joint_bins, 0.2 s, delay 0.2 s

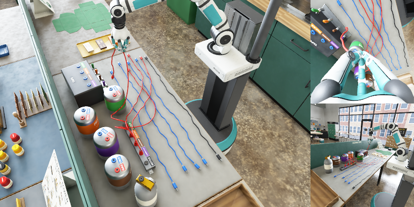R joints 18 29 76 0 75 -109, 637 -189 389, 0 0 -100, -2 100 0, 1, tips 0 -8 148, 6 0 150, 2 9 150, -6 6 146, -13 -2 145. Torso joints 747. Base. Camera 1008 910 1285, -30 -56 -78, -88 47 0

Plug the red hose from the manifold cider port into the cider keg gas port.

128 128 128 128 128 128 42 128 128 128 128 128 128 128 128 128 128 128 128 128 128 128 128 128 128 128
